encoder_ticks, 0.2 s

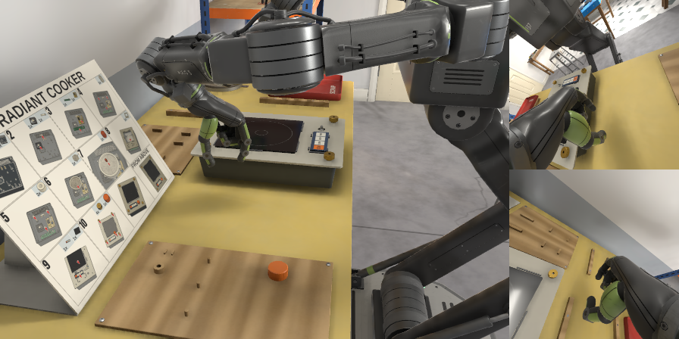R joints 96 49 -102 123 52 -81 91, 473 -186 151, 0 -1 -100, 98 -22 0, 22, tips 17 21 107, 17 72 107, 7 43 74, -10 41 66, -21 39 60. L joints 88 39 -101 78 125 -94 -116, 434 204 100, -1 0 -100, 88 47 -1, 28, tips 15 -17 124, 15 -76 125, 6 -44 74, -10 -40 66, -21 -39 60. Torso joints 358. Base. Camera 230 984 506, 16 -87 -47, -98 -18 0
3141,2607,889,3442,2637,1122,3086,22,17,21,107,17,72,107,7,43,74,-10,41,66,-21,39,60,3049,2495,901,2937,3470,980,730,28,15,-17,124,15,-76,125,6,-44,74,-10,-40,66,-21,-39,60,358,0,0,2048

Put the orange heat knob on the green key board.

3155,2693,892,3471,2655,1209,2942,22,16,21,106,16,72,108,6,43,74,-10,41,66,-21,39,59,3040,2565,899,2994,3457,995,733,21,15,-24,123,15,-68,124,6,-44,73,-10,-40,65,-21,-39,59,358,0,0,2048
